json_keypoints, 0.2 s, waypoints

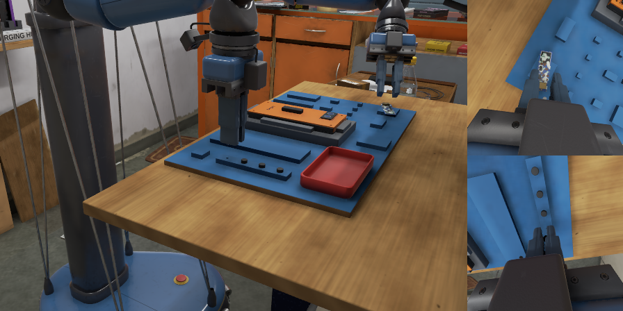R 461 -201 58, 0 0 -100, 0 -100 0, 7. L 601 223 54, 20 -55 -81, -94 -34 0, 21. Base. Camera 771 -738 296, -45 79 -40, 86 50 2
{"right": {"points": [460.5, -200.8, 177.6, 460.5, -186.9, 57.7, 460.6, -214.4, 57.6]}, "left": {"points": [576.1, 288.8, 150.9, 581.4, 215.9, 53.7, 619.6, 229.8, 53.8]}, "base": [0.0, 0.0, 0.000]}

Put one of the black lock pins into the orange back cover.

{"right": {"points": [452.9, -172.9, 196.0, 452.7, -162.7, 76.0, 452.7, -182.7, 76.0]}, "left": {"points": [575.9, 289.1, 150.9, 581.3, 216.1, 53.6, 619.5, 230.0, 53.8]}, "base": [-0.1, 0.0, 0.000]}
